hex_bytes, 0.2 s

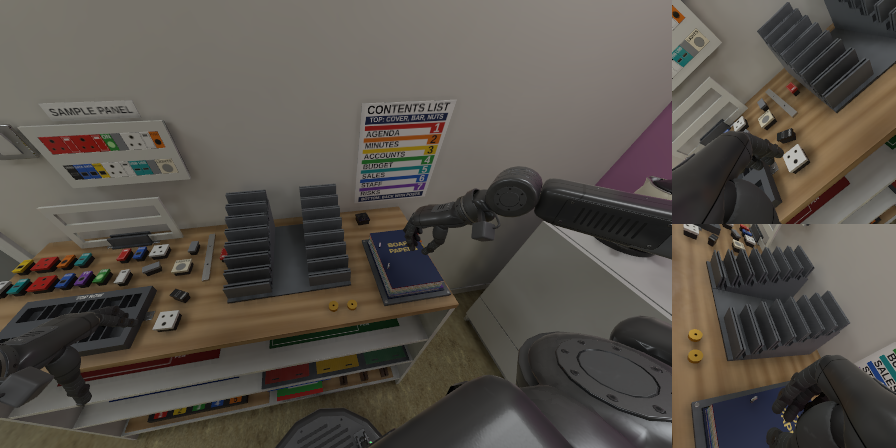R 204 404 363, 0 100 0, -81 0 58, 13, tips 15 33 124, 21 61 125, 4 61 126, -13 61 121, -27 63 109. L -393 434 134, 0 100 0, 8 0 -100, 96, tips 15 12 123, 21 -106 124, 4 -106 125, -13 -107 122, -28 -104 102. Base. Camera 578, 0 67 74, 100 -1 0

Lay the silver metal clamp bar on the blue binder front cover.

7FD7F7803800800800DE680080080080080080080080080080080080080080080080A8037FB80080080000080080080080080080080080080080080080080080080081D81C79F
